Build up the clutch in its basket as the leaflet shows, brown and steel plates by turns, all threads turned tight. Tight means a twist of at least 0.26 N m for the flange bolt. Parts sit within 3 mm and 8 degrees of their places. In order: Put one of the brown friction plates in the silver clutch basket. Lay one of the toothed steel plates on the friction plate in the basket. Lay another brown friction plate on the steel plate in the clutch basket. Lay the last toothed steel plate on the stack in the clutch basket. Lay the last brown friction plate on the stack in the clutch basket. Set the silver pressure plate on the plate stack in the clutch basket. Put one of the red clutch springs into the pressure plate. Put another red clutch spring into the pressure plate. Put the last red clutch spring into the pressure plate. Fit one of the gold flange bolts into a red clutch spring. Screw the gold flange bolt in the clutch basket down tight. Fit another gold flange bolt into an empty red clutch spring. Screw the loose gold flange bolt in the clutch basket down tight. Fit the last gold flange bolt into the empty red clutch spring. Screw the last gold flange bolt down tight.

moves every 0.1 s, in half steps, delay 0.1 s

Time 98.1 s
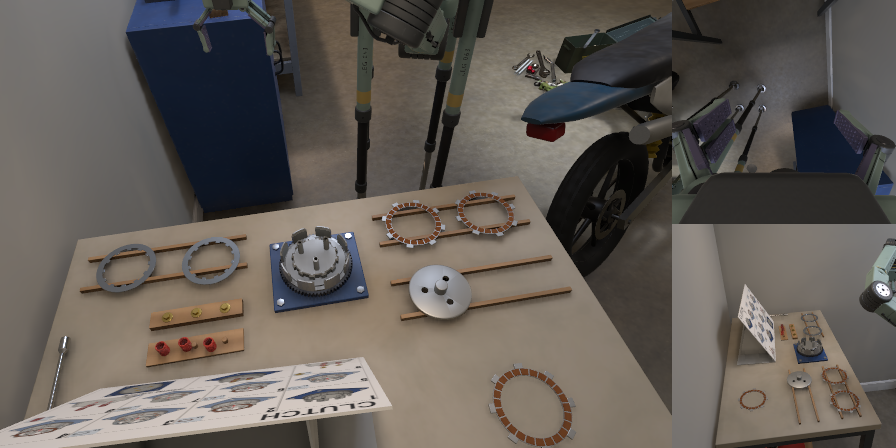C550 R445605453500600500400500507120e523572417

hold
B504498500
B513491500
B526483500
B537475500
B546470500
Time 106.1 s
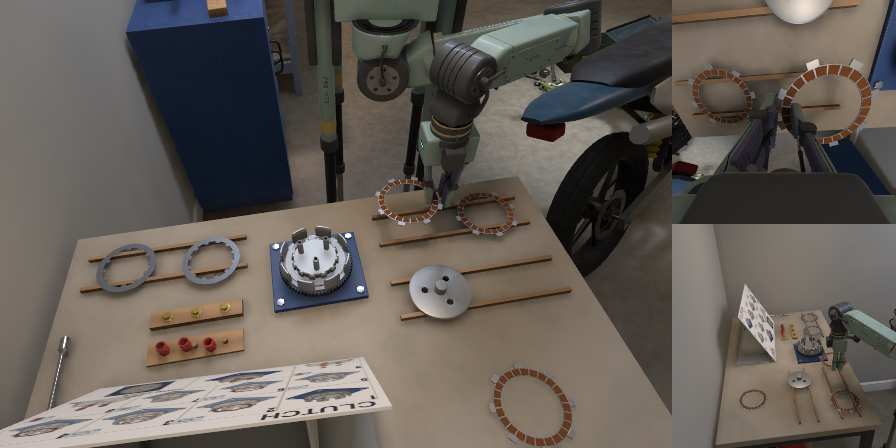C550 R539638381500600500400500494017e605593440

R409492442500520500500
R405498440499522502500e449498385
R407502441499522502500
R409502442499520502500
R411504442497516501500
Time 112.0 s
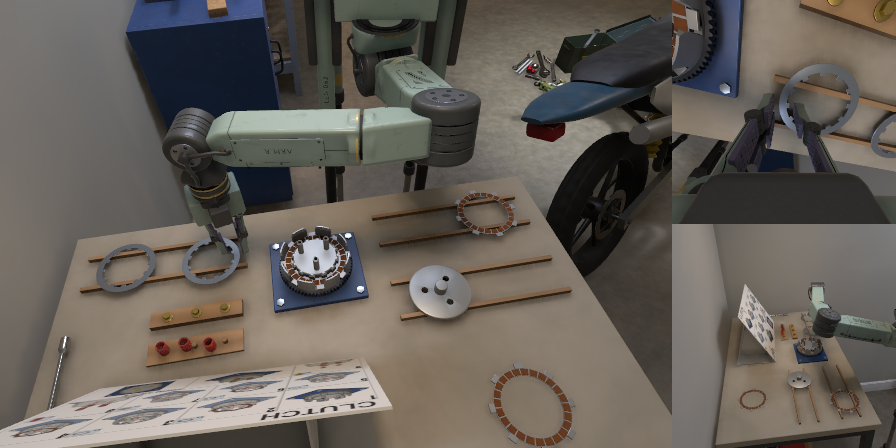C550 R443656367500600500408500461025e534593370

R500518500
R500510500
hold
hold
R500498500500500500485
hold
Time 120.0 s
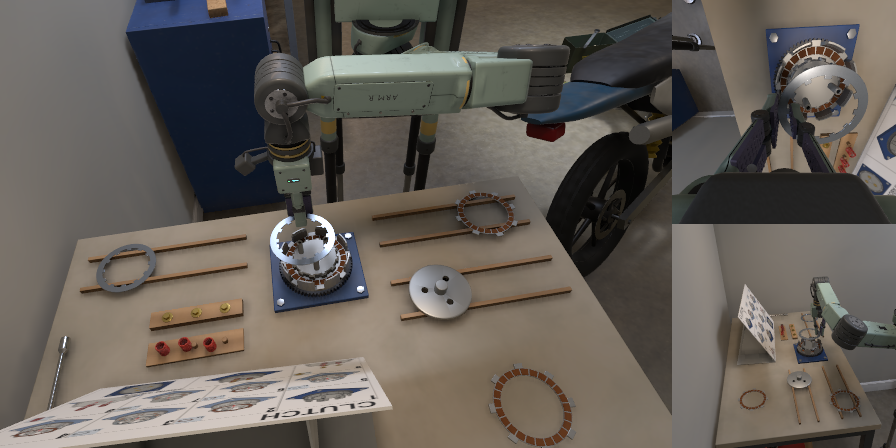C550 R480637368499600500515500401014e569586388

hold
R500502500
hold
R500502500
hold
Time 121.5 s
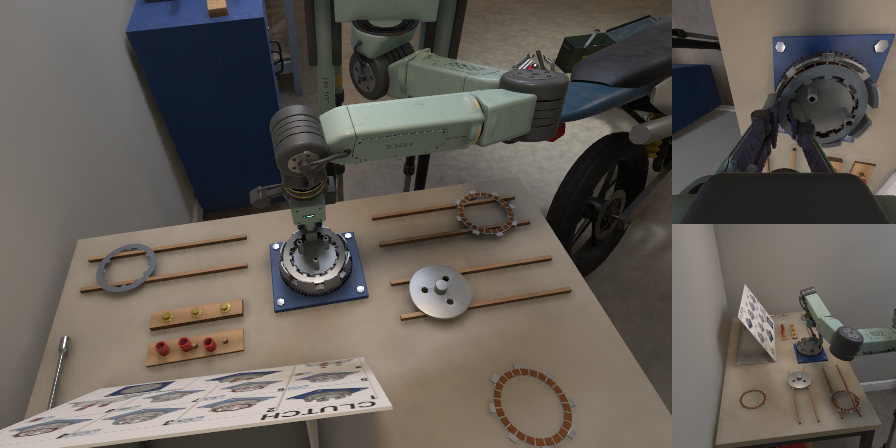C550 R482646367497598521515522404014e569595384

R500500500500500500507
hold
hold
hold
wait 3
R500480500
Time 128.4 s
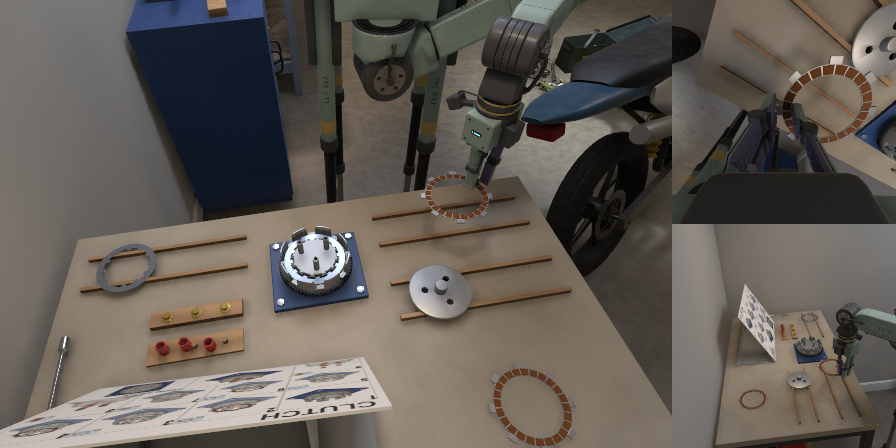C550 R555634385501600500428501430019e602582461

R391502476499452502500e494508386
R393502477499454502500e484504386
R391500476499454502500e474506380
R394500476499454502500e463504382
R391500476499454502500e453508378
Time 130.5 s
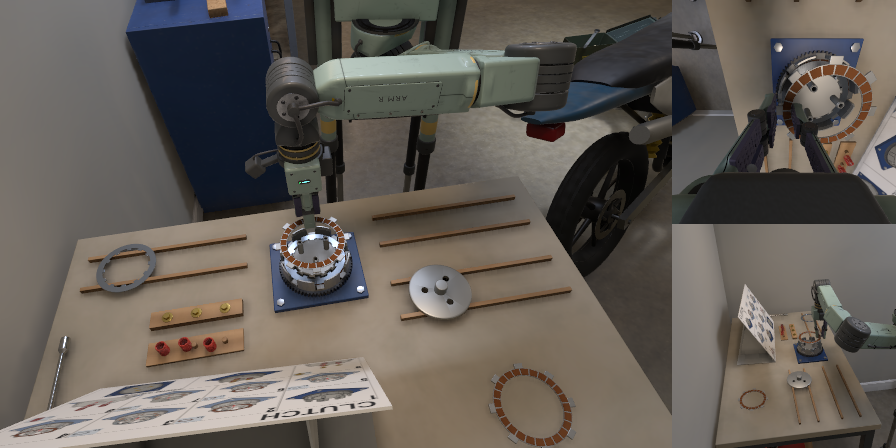C550 R481638370500600500516500401019e570586388

R501540503
R500534500500498500500
R500526500
R500520500
hold
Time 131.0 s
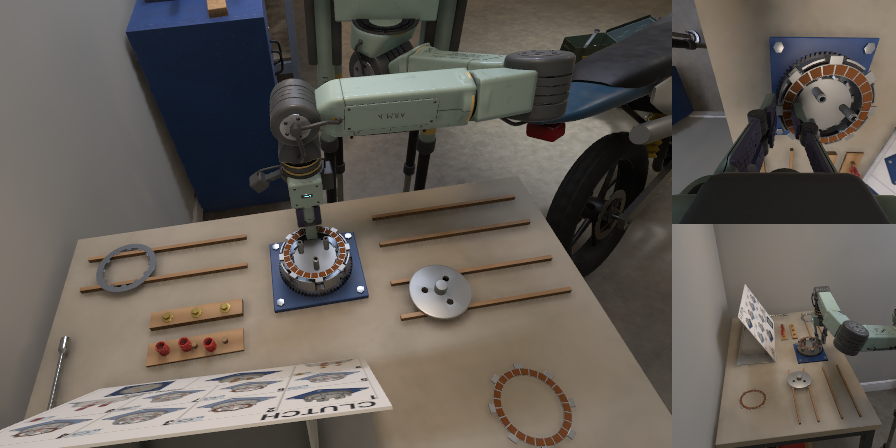C550 R481647370500600500517500401019e570589387

R500504500500500500510
R500500500500500500507
hold
hold
hold
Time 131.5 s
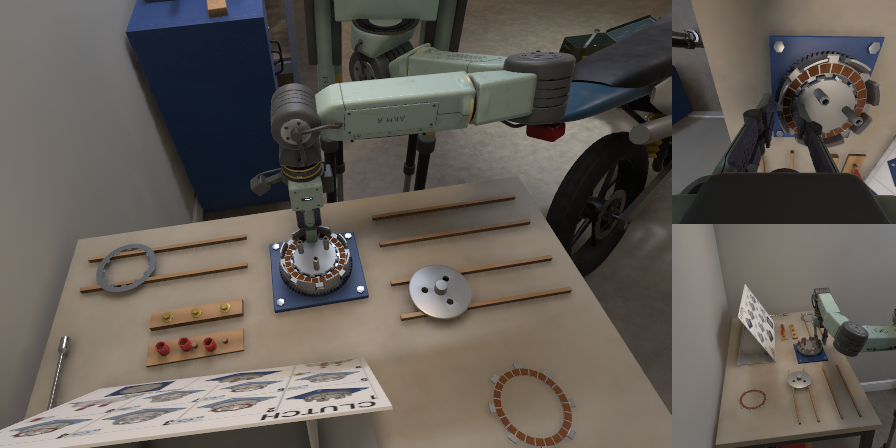C550 R481648370500600500517500401027e570589387

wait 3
R500482500
R497462501500502500500
R479444498500510500500
R456444495500520500500
R426468492500534500500
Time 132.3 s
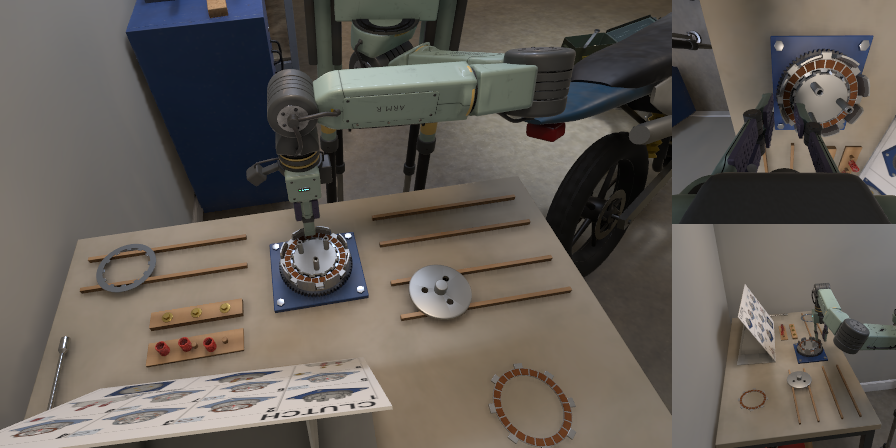C550 R480641370500600500514500401027e568586387

R404498489500550500500
R391514488500562500500
R388518488500568500500
R390518490499572502500
R392518489499574502500
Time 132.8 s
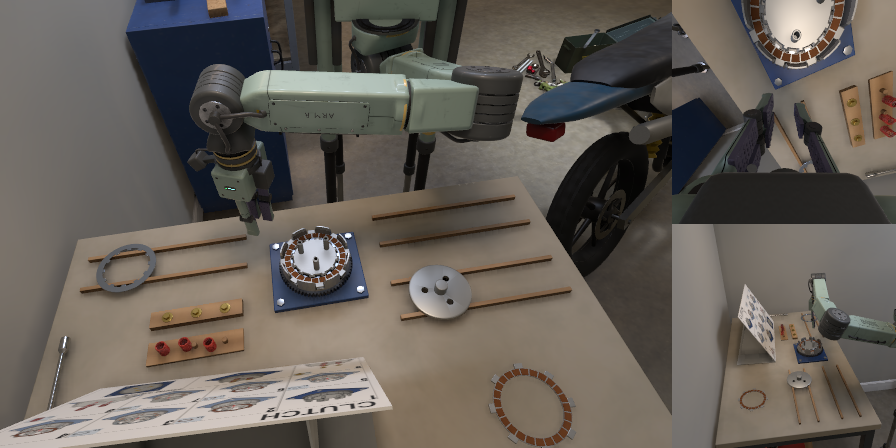C550 R452639367501600501462501408027e539589372

R391518488499576502500
R389518487499576502500
R392518489498570503500
R392518489498566503500
R395520488499560502500
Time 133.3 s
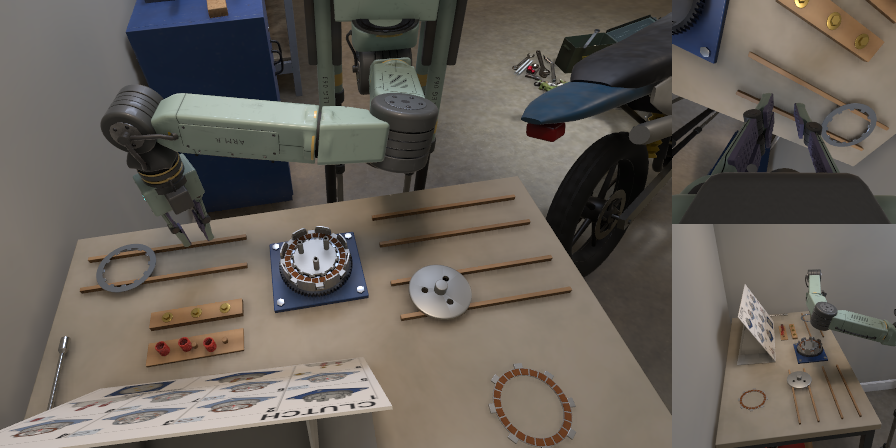C550 R427643364501600501416501446027e516595369

R402522488499550502500
R426526492499532502500
R456528495498516503500
R482520495
R495508497
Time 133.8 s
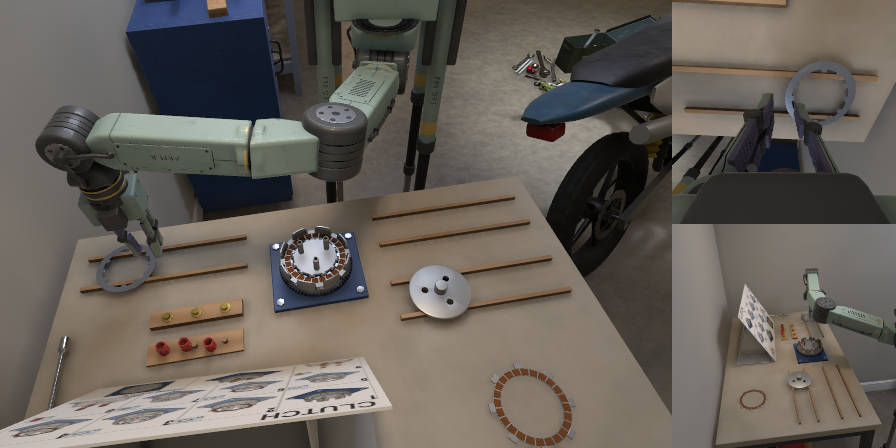C550 R405650362500600501402500481027e494600371

R498502499
R500502500
hold
hold
hold
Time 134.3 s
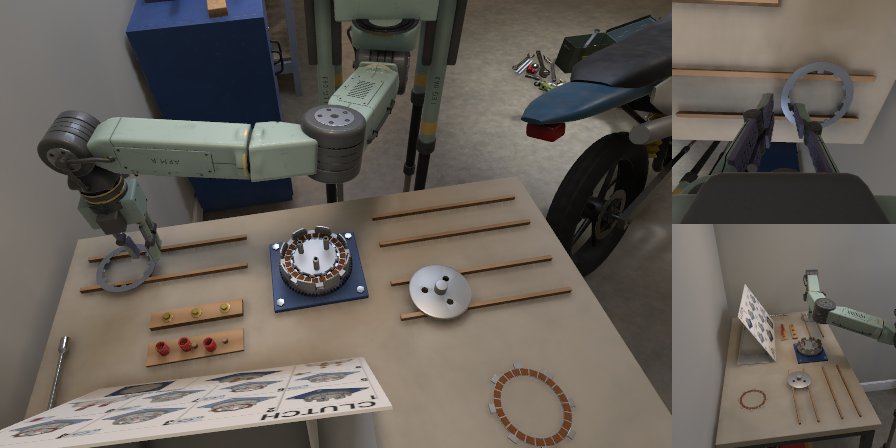C550 R404651362499600500402500481027e494601371

R498512499
R497526501
R497534501
R497534501
R498526499498498499500
R500518500
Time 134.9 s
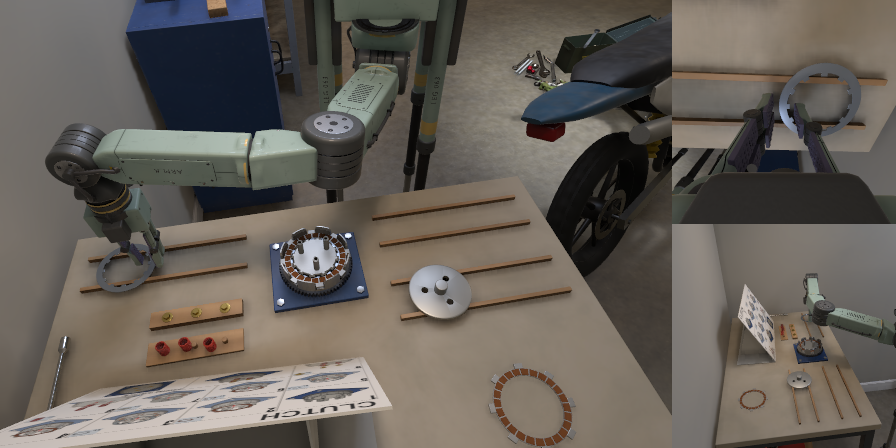C550 R404658362500600500402500481027e494604371

R500510500500500500500
hold
hold
R500498500500500500483
hold
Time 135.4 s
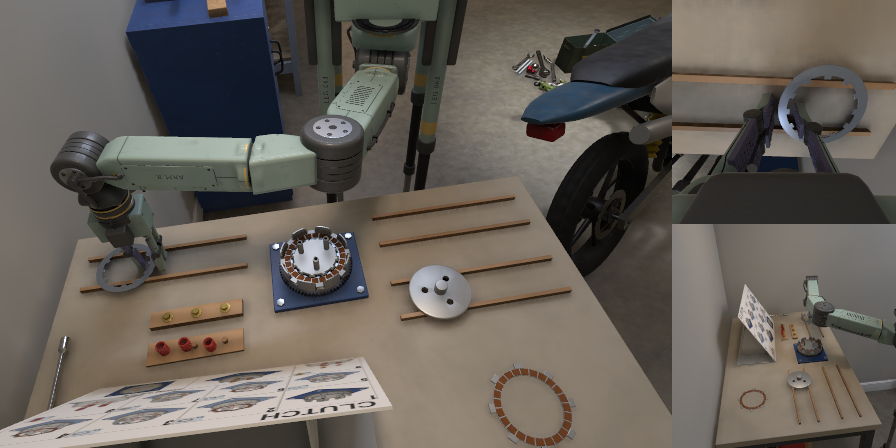C550 R404659362500600500402500480026e494605371

hold
hold
hold
hold
hold
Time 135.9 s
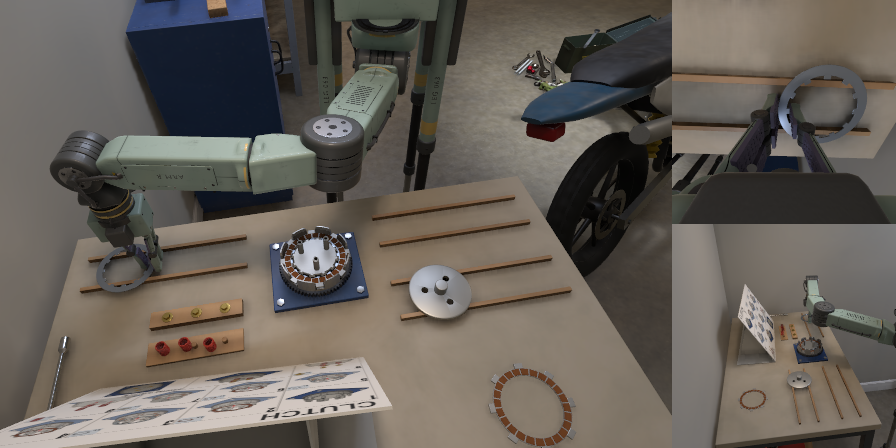C550 R404659362500600500402500480014e494605371

hold
R500486500
R502466501500502500500
R504440501500506500500
R513420499500508500500
R532410495500512500500
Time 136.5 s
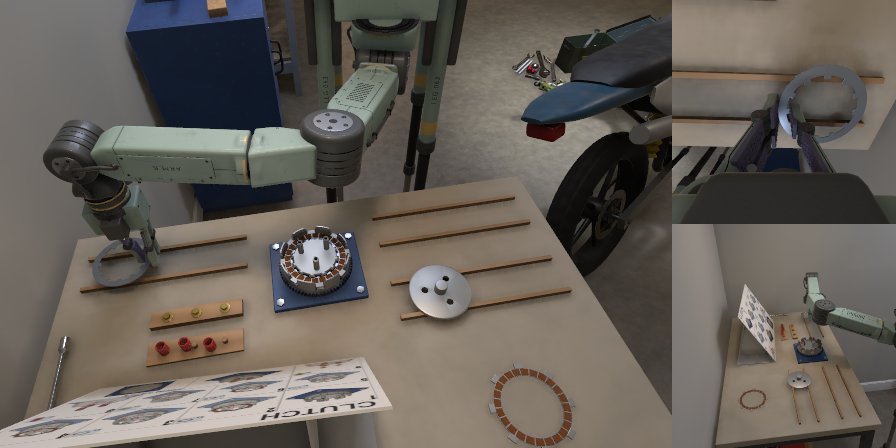C550 R404653362500600500402500482014e494601371

R555414493500514500500
R579442492501516498500
R598470490501518498500
R608490489501520498500
R609498488501520498500
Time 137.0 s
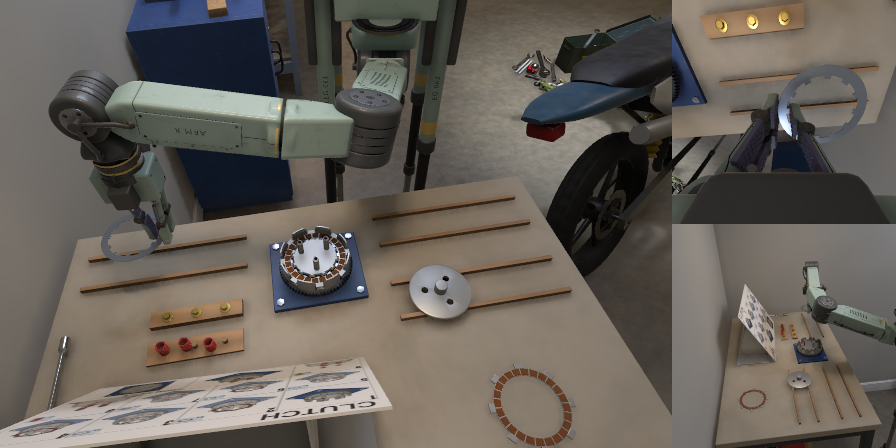C550 R423635360499600499400499497014e514593369

R610500489501520498500
R609502488503520499500e605490512
R608502489503520499500e607486520
R610502489501520498500
R610500489501518498500
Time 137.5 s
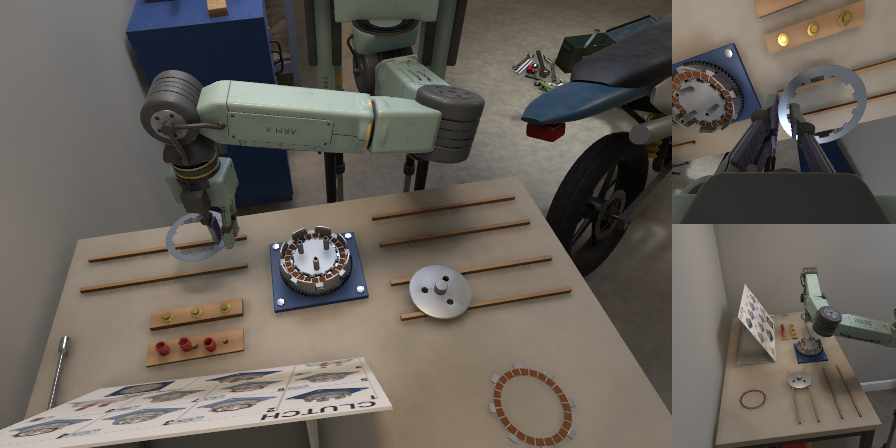C550 R449635357499600500401499514014e537592371

R611502487501518498500e598502533
R611502487501518498500e597488545
R606500488500516500500e589494547
R606502488500514500500
R598508490501512498500e575506547
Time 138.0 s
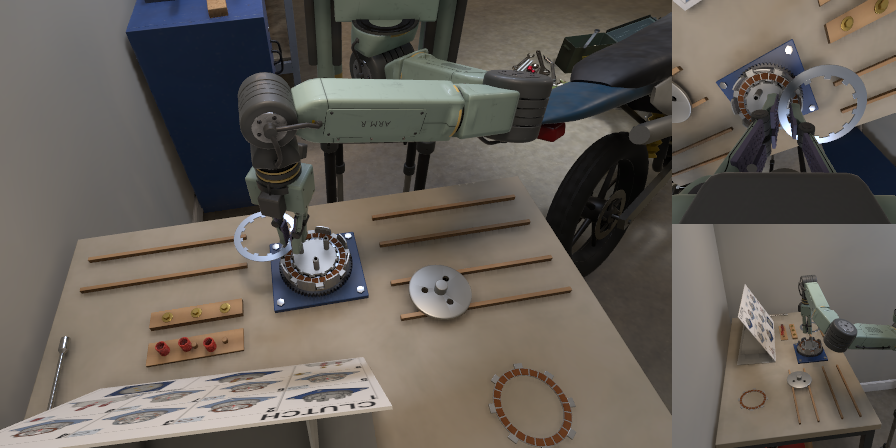C550 R478635354500600499405500530014e563592381

R575516492501508498500e557490545
R544520495e533492529
R520516499e516500513
R506508499e505502503
Re500500500
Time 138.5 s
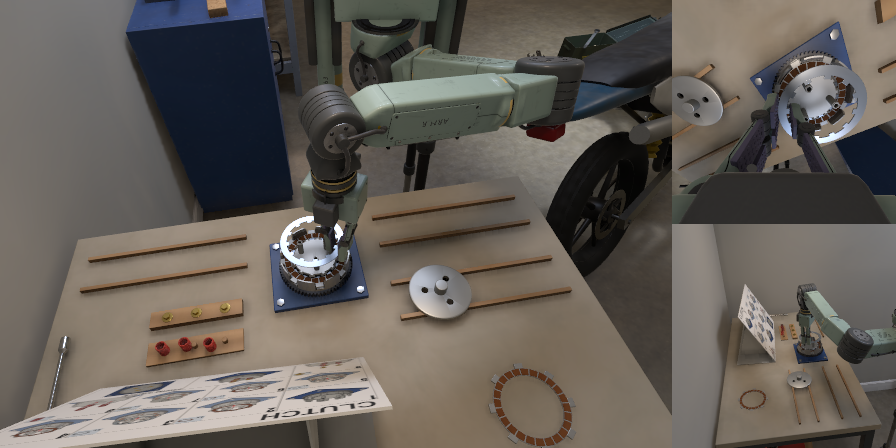C550 R495638353500600500407500536014e576593390

hold
R500500500
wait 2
R498514499497500493500
R497526501494500484500
R494528501492500483500
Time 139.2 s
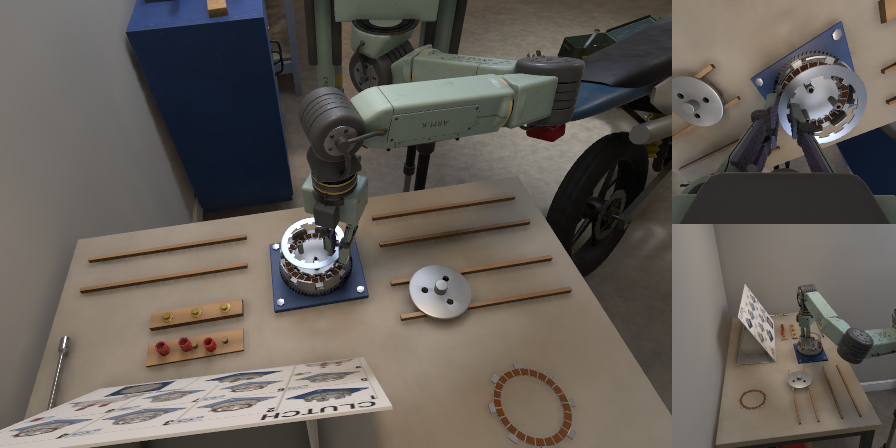C550 R495641352503600499407504536014e574592389

R496522502494500484500
R499518502496500488500
R500514500497500491500
hold
R500502500498500499510
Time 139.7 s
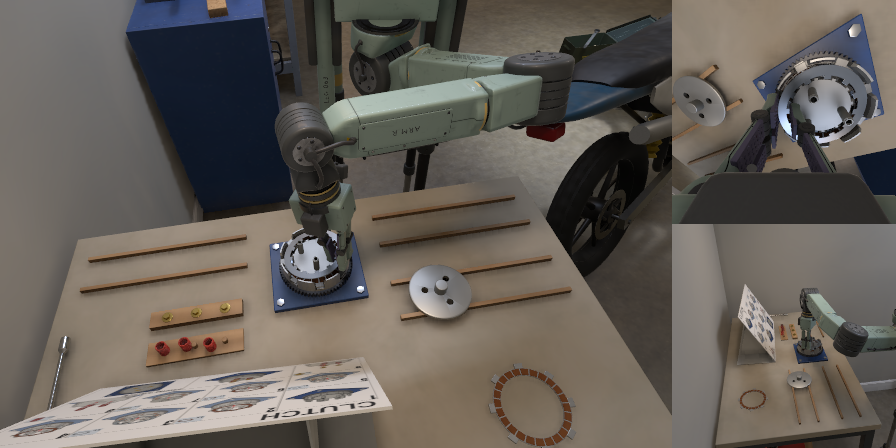C550 R494646353515599494408516535014e570589386

R500500500500500500507
R500500500500500500500
hold
hold
hold
hold
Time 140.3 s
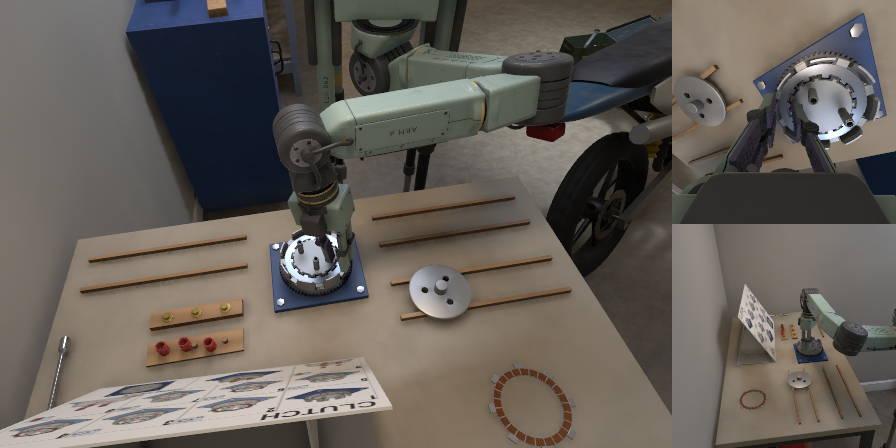C550 R494646353516599494408517535021e570589386

hold
R500480500
R504462498
R524456482500494500500
R547464461501488503540
R570484445502482504540
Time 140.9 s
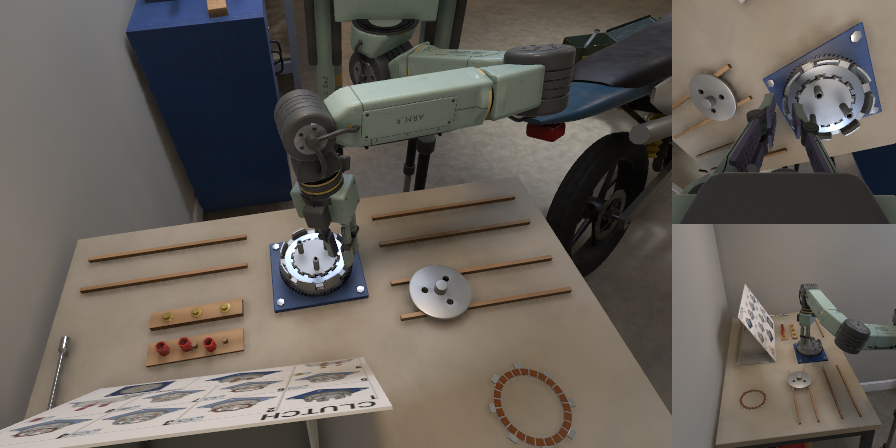C550 R497639350516599494407517532021e570587388

R581508436502476504540
R586522432501472506540
R587524430500470507540
R587522433498470506540
R588522431499468504540
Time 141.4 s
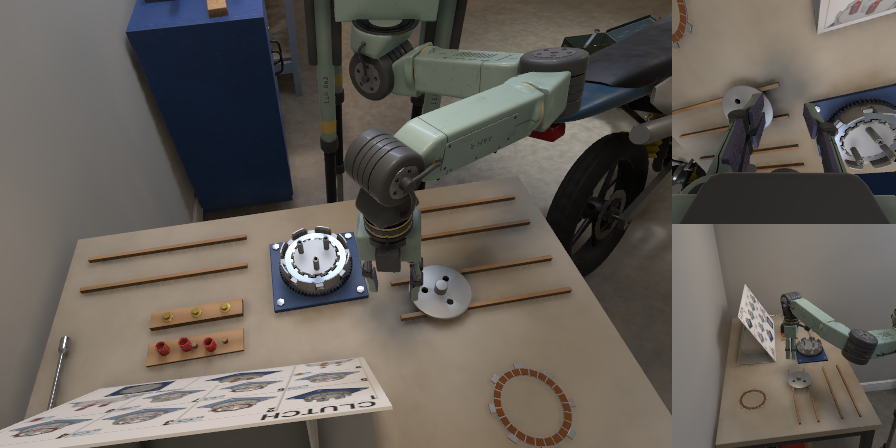C550 R521642331510599499401510507060e580593393

R584522433499466504540
R587522430498466506540
R587522430497468508540
R587522430498468506534
R587522430497468505500
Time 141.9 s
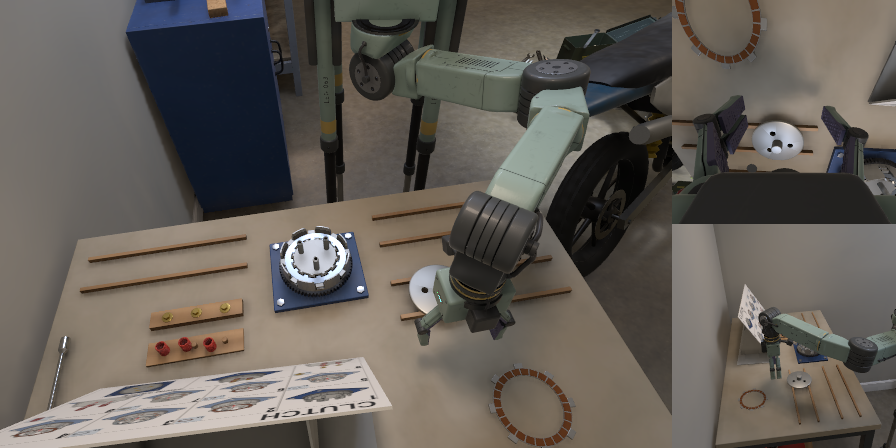C550 R542647315504600502402504480100e581597393

R584522431495472504500
R581524431496476502500
R575526437496478502500
R554528454497486501500
R534528470497494501500
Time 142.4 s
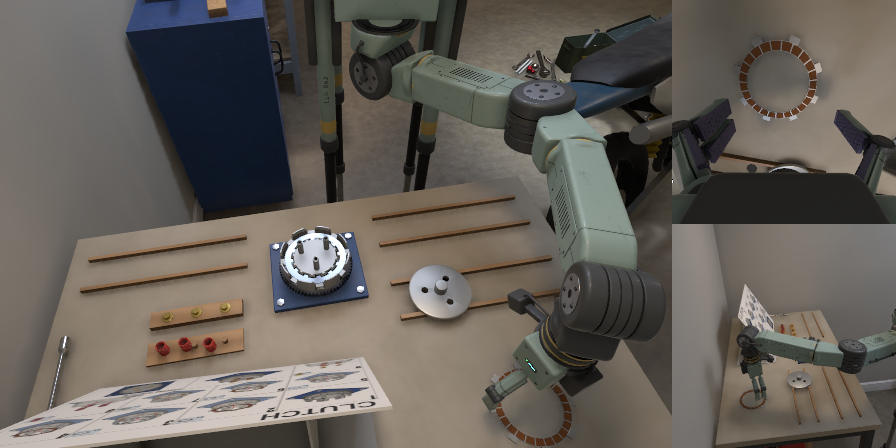C550 R564654297499600501410500457120e575604386

R513518484
R503510495
hold
hold
hold
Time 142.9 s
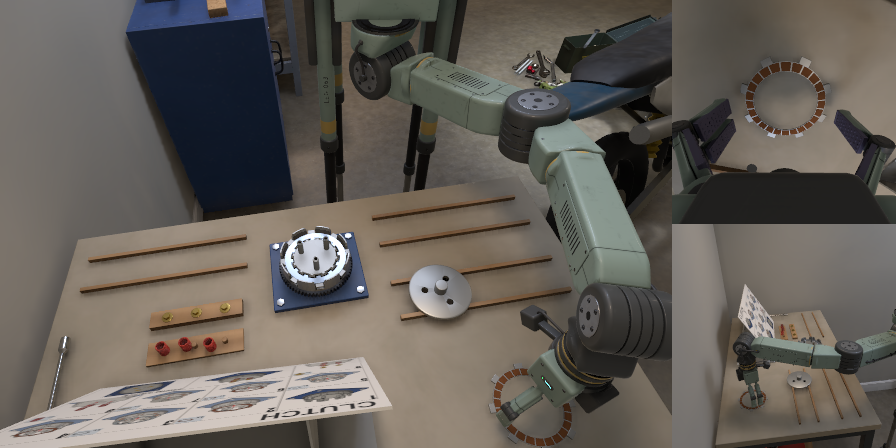C550 R566657295500600500410500457120e574606385

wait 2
R500512500
R501524498500498500500
R501532498
R500532500
R500526500
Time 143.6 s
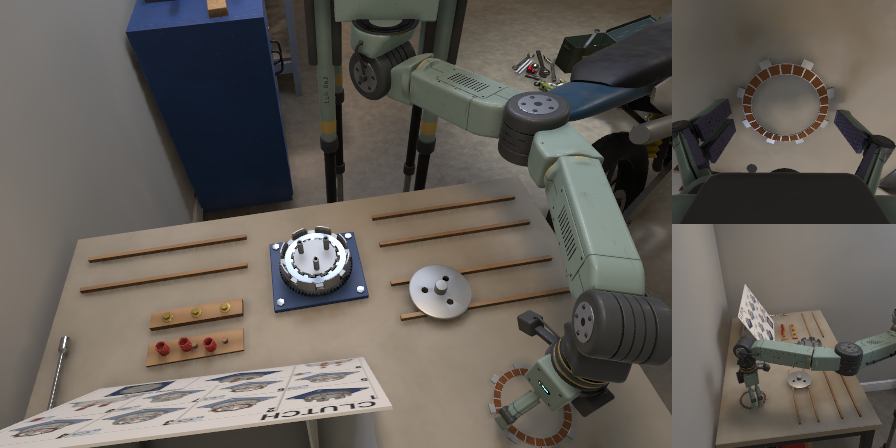C550 R566661295500600500410500456120e574607385

R500518500
R500508500
R500504500
R500502500500500500493
hold
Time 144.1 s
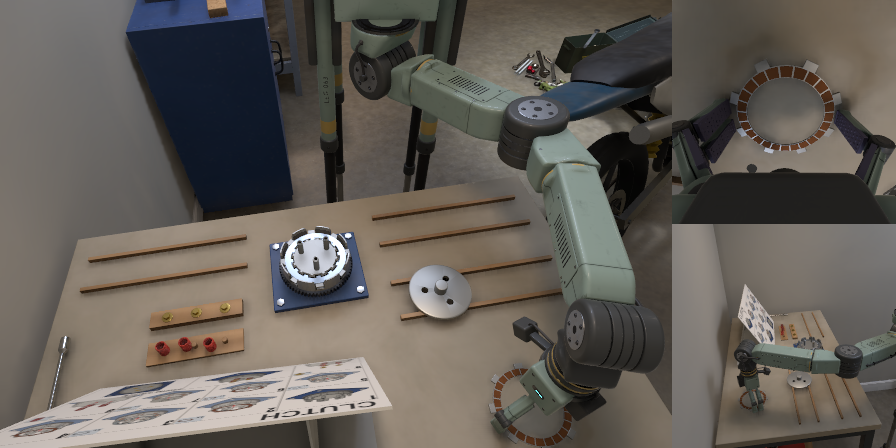C550 R566665295500600500410500456120e575609385

R500502500500500500492
hold
hold
hold
R500490500
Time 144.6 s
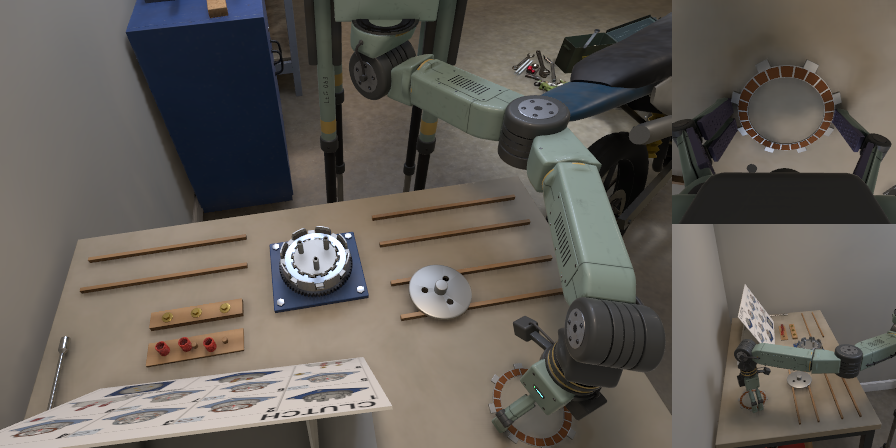C550 R566665295500600500410500456117e575609385

R498470499
R496438502
R491416506
R480402516500498500500
R464406526
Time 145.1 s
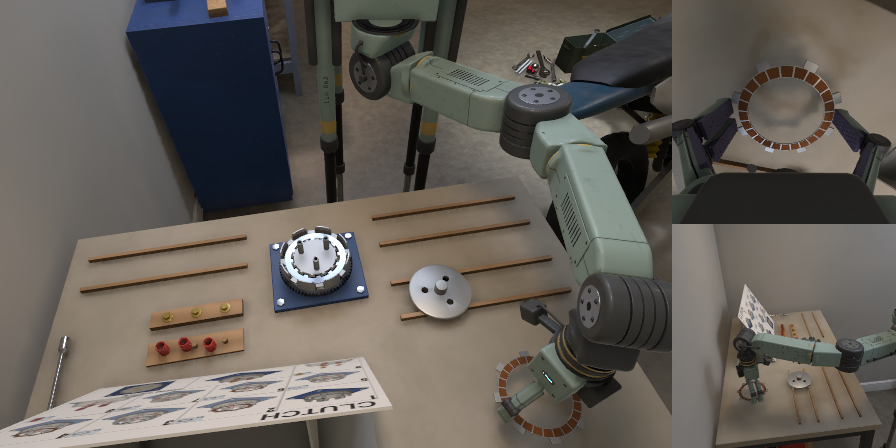C550 R565651296500600500410500456117e574604385

R443430544502496501500
R427458557
R418482563502498501500
R414496565502498501500
R409500569502496501500
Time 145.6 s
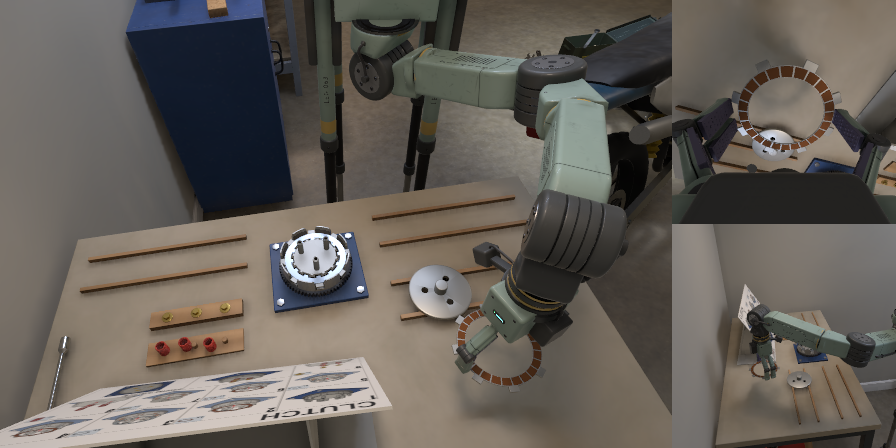C550 R548638309500600499411500454117e579594391

R409500569
R410500568502498501500
R411502566503498502500
R408502567503496502500
R408500567
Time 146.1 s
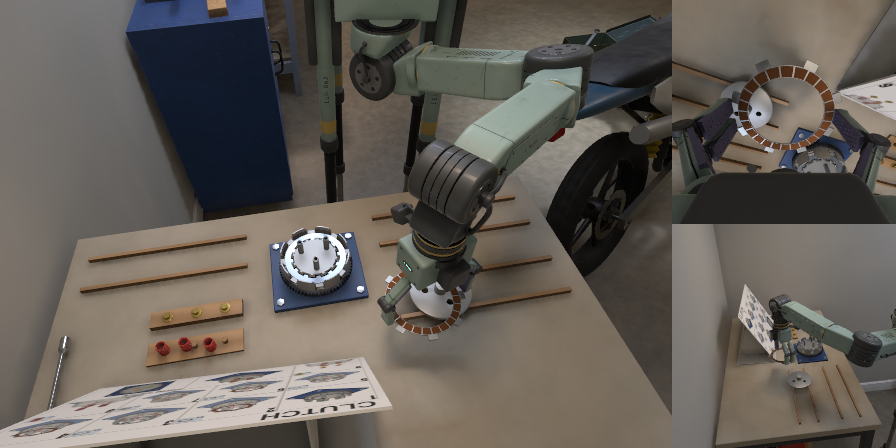C550 R524638327501600500413501451117e581592395

R410500568501498503500e486482496
R410502568501498503500
R409500569502496501500
R407500568
R411502566
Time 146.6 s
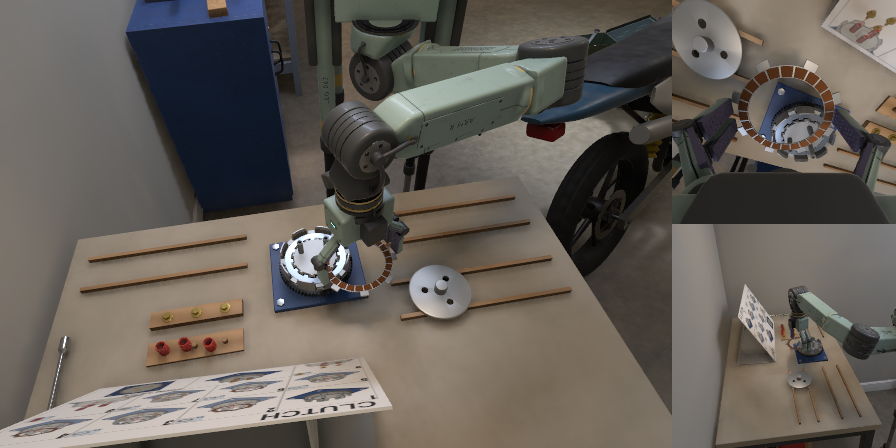C550 R498638347501600500414500448117e575586392

R417508560
R440514544
R461522530500498500500e484514480
R483516511e499530483
R493510503e502530487
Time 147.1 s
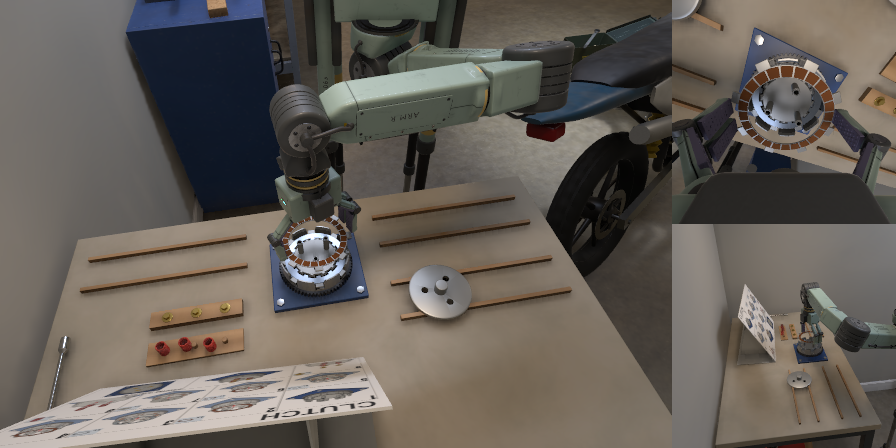C550 R484641357501600500415501447117e569585388

R500504500502500501500
hold
hold
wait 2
R498514499
R498526499497500501500
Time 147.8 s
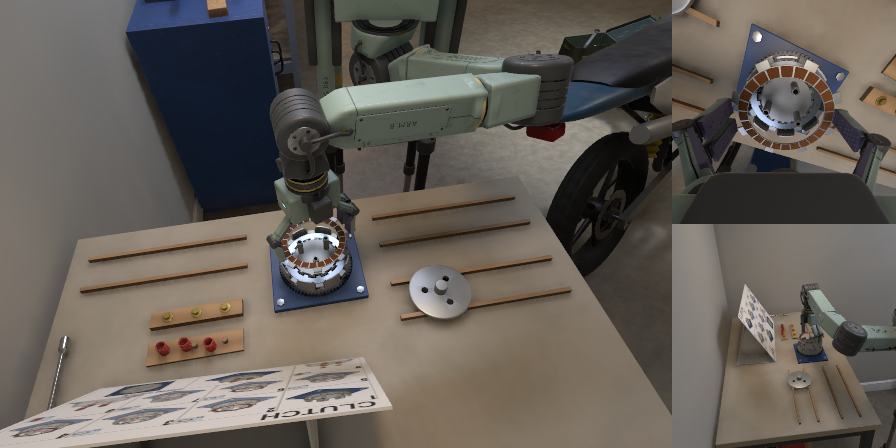C550 R484642357500600500415500448117e569590386

R498530499
R500524500
R500520500
R500516500
R501510498
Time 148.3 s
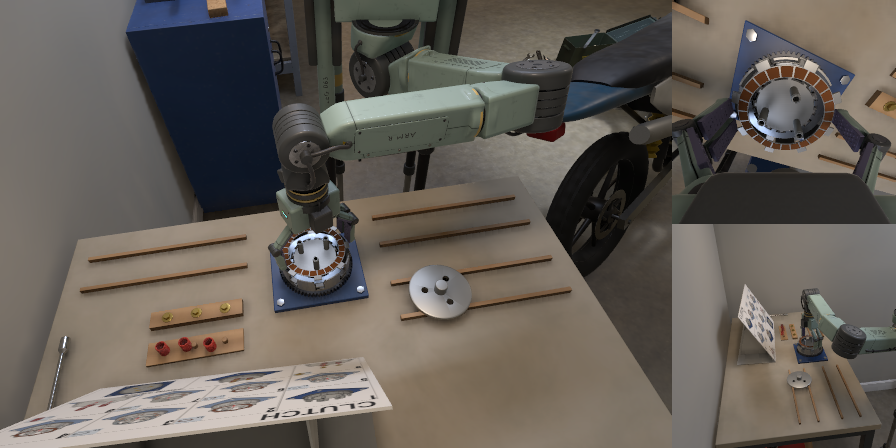C550 R484648357500600499415499448117e570592385

R500504500500500500510
R500500500
hold
hold
hold
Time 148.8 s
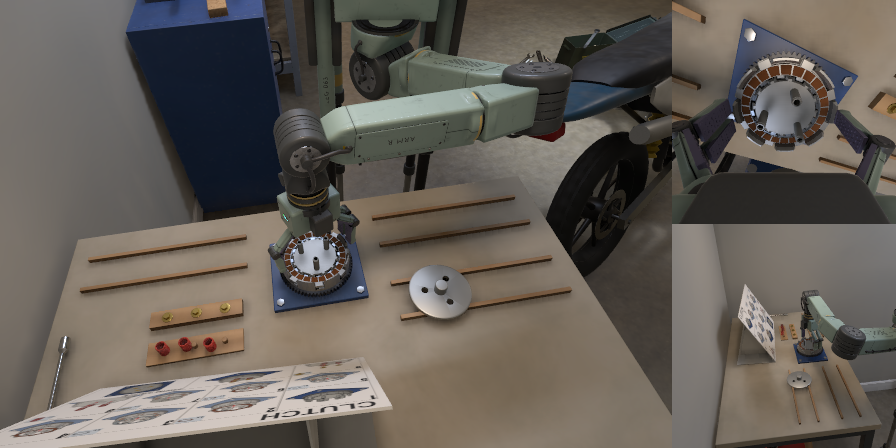C550 R484649357500600499415499448120e570593385

hold
R500484500
R503466499
R508442498
R519434496500496500500
R549454487500488500500
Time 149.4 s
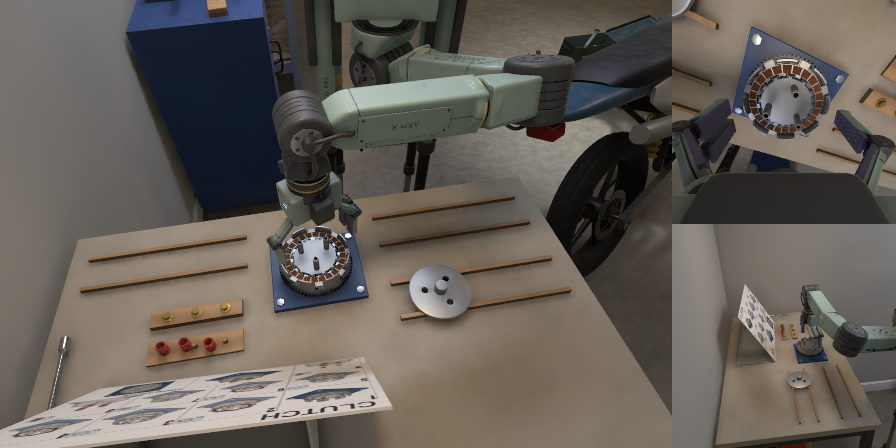C550 R485640356500600499415499447120e570590386

R578484480500482500460
R595504476503476499460
R597510476503474499460
R596512474500472500460
R599512474500470500460
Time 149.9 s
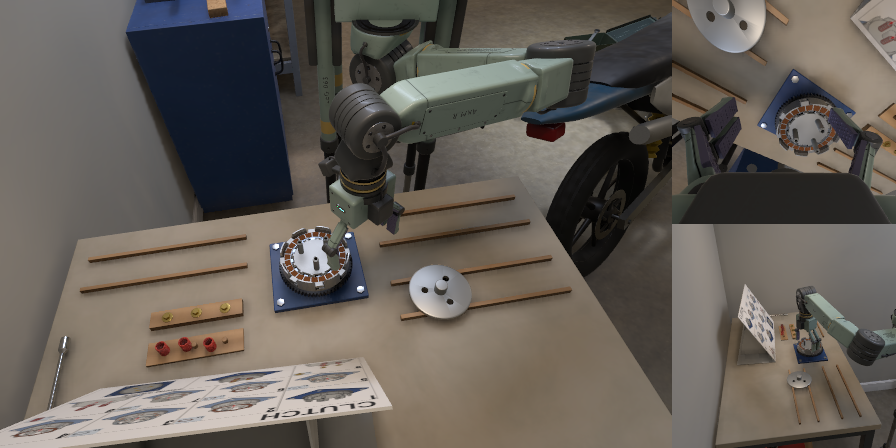C550 R510638350499600500429499430101e585591399

R596512474501472498460
R595514476501474498460
R589516477499478497460
R584518478498480499461
R560520485500488500500
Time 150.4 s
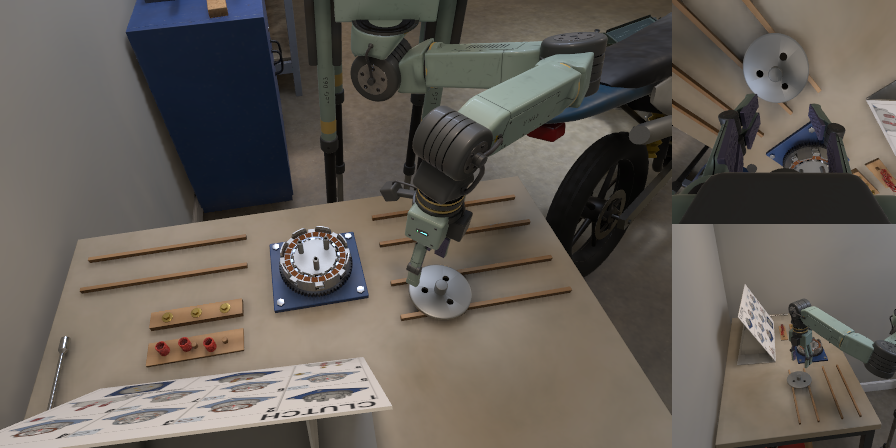C550 R532642344500600500445500416060e593594408

R534522491
R514516497
R504508498
hold
R498502499
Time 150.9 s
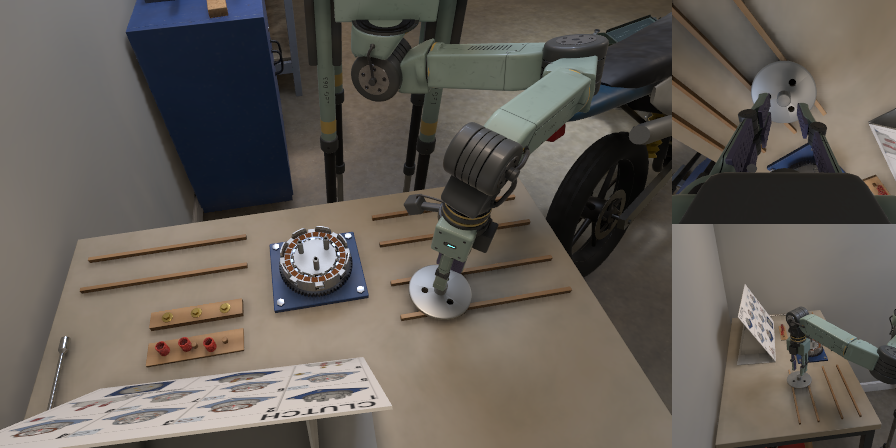C550 R539645342500600500448500414035e596597412

hold
hold
hold
R500520500
R502542501500498500500
R502550501
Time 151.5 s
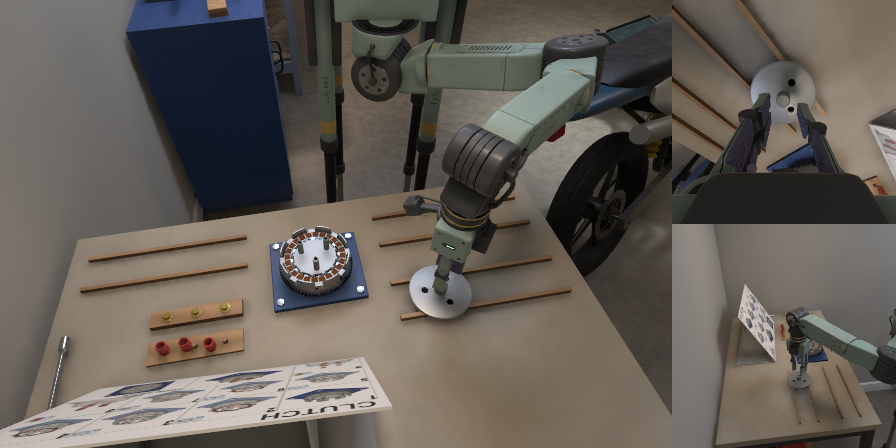C550 R539647342500600500448500414035e596597412

R499540502
R499522502
hold
hold
R500498500500500500478
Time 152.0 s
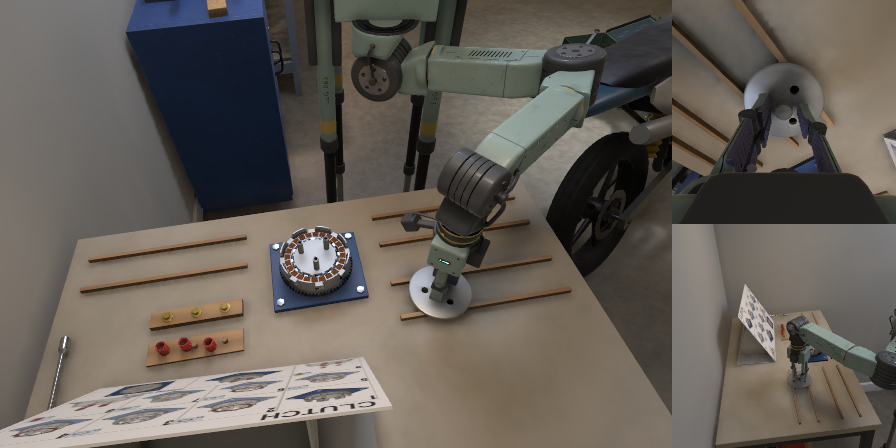C550 R539655343500600500449500414035e597601412

hold
hold
hold
hold
hold
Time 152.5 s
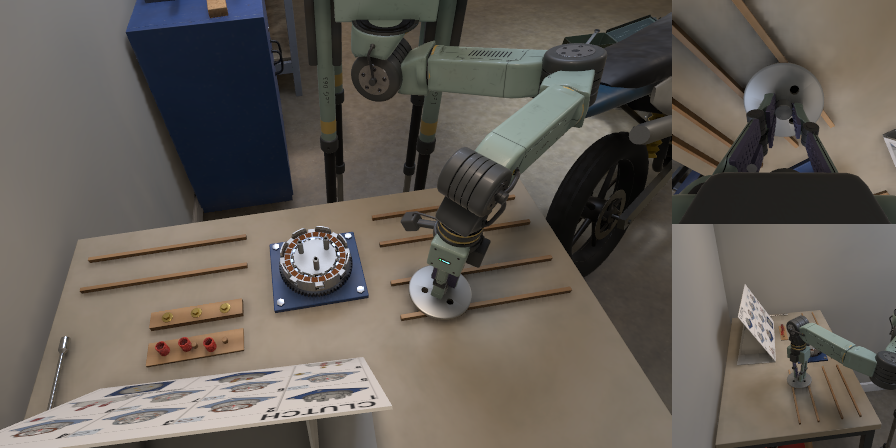C550 R539655343500600500449500414021e597601412

hold
hold
hold
hold
R500486500500502500500
R500466500
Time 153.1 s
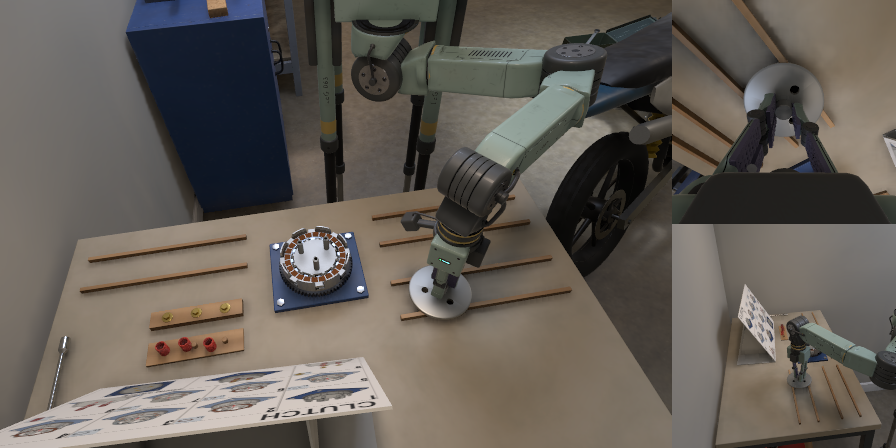C550 R539655343500600500449500414020e597601412

R494438501500506500500
R486418503500510500500
R468410508500512500500
R448414514500514500500
R425440520500516500500
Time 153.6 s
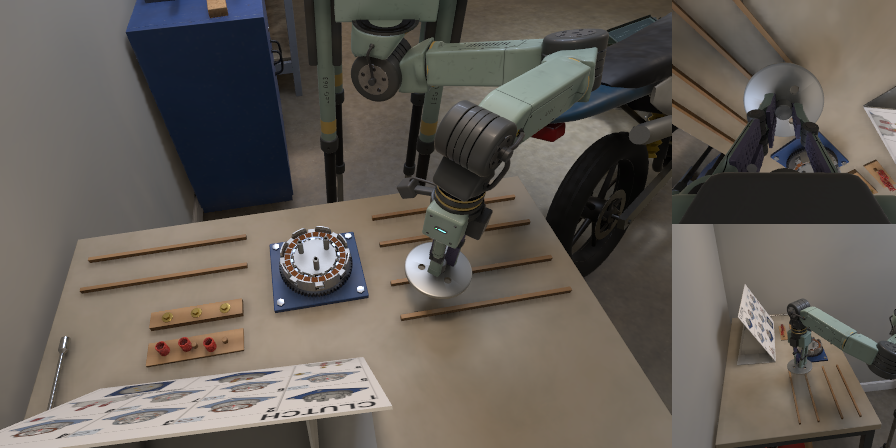C550 R534636344499600500442500418020e594593411

R405470524500518500500
R397490526500518500500
R393496528500518500500
R391498527500518500500
R394500526500518500500e444480454
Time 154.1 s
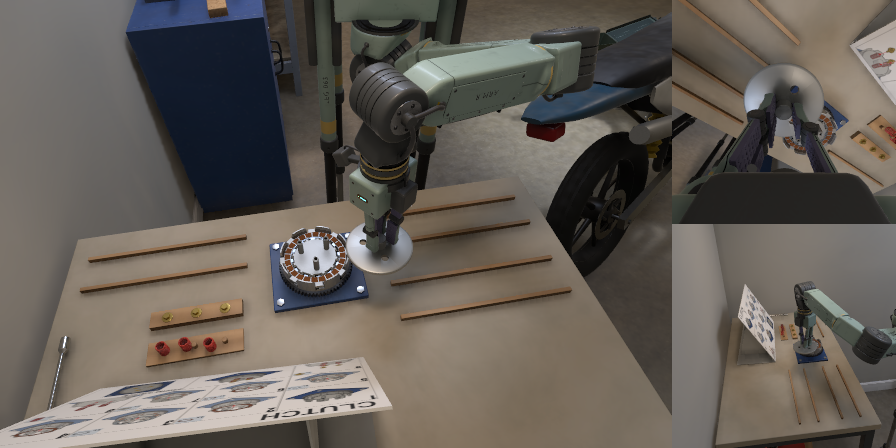C550 R508630351500600500430500429020e584587401

R396504527502514501500
R405506524501512503500
R427514519
R456520512499504502500
R482514505
